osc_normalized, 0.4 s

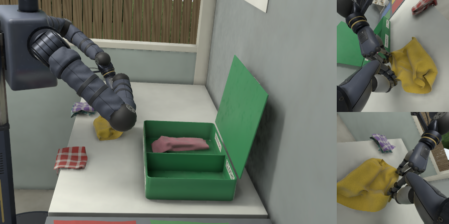R 423 -58 86, 27 -6 -96, 21 98 0, 0, tips 9 47 123, 22 46 124, 4 61 125, -13 50 122, -27 52 109. L 441 52 86, 26 0 -97, 1 100 0, 0, tips 16 -45 124, 21 -59 125, 4 -53 125, -13 -52 122, -27 -54 109. Base. Camera -294 -1586 832, 49 78 -39, 86 -50 8

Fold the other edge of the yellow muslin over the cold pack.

[-0.197, 0.048, 0.053, -0.031, -0.148, -0.003, 1.00, 0.000, 0.000, 0.000, 0.000, 0.000, 0.000, 0.000, 0.000, 0.000, 0.000, 0.000, 0.000, 0.000, 0.000, 0.000, -0.192, 0.043, 0.052, -0.001, -0.125, -0.039, 1.00, 0.000, 0.000, 0.000, 0.000, 0.000, 0.000, 0.000, 0.000, 0.000, 0.000, 0.000, 0.000, 0.000, 0.000, 0.000, 0.000, 0.000, 0.000]
